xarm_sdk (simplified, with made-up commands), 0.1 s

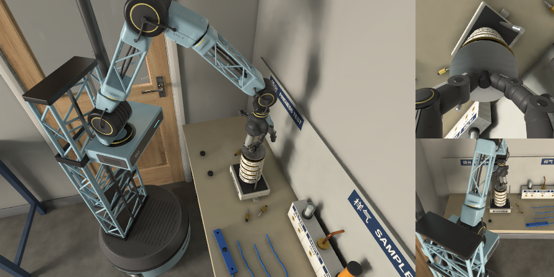R 655 119 270, -1 -1 -100, 49 87 -1, 12, tips 0 -19 175, 30 95 176, 0 16 177, -30 95 177. Base. Camera 689 -664 1093, -21 67 -71, 96 28 -2
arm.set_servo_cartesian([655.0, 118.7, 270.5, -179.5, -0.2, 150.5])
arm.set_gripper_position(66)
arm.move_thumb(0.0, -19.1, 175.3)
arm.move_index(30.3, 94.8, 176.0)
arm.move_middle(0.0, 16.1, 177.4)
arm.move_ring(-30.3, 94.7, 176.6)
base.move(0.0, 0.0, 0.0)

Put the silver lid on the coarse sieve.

arm.set_servo_cartesian([654.4, 119.0, 270.1, -179.8, -0.1, 150.5])
arm.set_gripper_position(0)
arm.move_thumb(0.0, -5.7, 170.0)
arm.move_index(30.3, 94.5, 176.2)
arm.move_middle(0.0, -4.3, 168.9)
base.move(0.1, 0.0, 0.0)
